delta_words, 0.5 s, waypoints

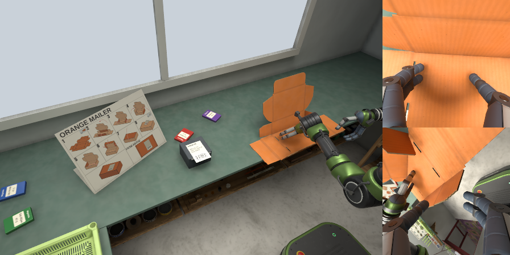R 778 821 839, -68 72 -13, 73 65 -22, 66, tips 0 -42 145, 12 41 147, -12 41 147. L 529 864 874, -26 86 44, 90 5 43, 87, tips 0 53 145, 12 -50 147, -12 -52 145. Base. Camera 1685, 0 68 73, 100 0 0

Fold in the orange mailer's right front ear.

R left 44 up 10 away 51 tipnear 4 ccw 3 tipright 4 open 1t500501500i500500500m500500500 L left 1 down 15 near 4 tipnear 1 close 4t500498501i500500500m500503501 B500500500
